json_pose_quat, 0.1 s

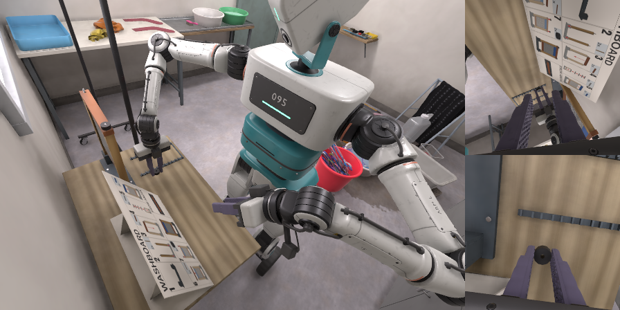R 365 -351 60, 0 0 -100, -100 8 0, 26. L 384 65 327, 11 -69 -72, 96 -12 26, 32. Base. Camera 632 261 832, -55 -44 -71, -71 69 13
{"right": {"position": [0.365, -0.351, 0.060], "rotation": [0.001, -0.677, 0.736, 0.000], "gripper": 0.026}, "left": {"position": [0.384, 0.065, 0.327], "rotation": [0.327, 0.727, 0.576, -0.183], "gripper": 0.032}, "base": [0.000, 0.000, 0.000]}

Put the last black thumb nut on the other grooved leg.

{"right": {"position": [0.363, -0.363, 0.086], "rotation": [0.002, -0.698, 0.716, -0.001], "gripper": 0.000}, "left": {"position": [0.384, 0.066, 0.328]}}
